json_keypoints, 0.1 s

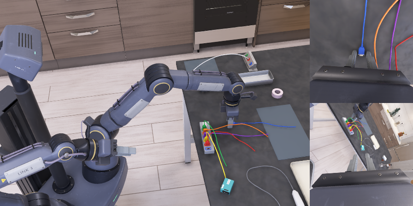R 303 55 272, 56 65 -52, 70 -3 71, 22. L 475 540 13, -1 0 -100, 46 -89 0, 29. Camera 790 -529 1204, -39 61 -69, 88 48 -7
{"right": {"points": [235.7, -23.1, 334.5, 287.6, 55.2, 256.9, 317.4, 53.9, 287.1]}, "left": {"points": [475.2, 540.2, 133.4, 485.7, 518.6, 13.3, 463.5, 561.8, 13.4]}}

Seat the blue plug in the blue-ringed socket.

{"left": {"points": [475.1, 540.0, 133.5, 479.2, 531.3, 13.5, 470.1, 549.1, 13.5]}}
